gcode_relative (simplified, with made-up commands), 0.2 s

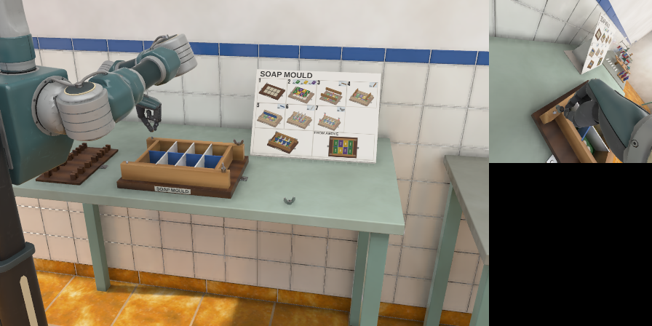R 564 62 117, 6 -6 -100, 69 -72 8, 0, tips 15 41 124, 18 53 125, 6 45 63, -10 43 56, -22 41 51. Base. Camera -636 -881 669, 81 41 -42, 45 -89 -1

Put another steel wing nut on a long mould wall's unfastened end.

G91 G1 X0.3 Y0.3 Z-4.3
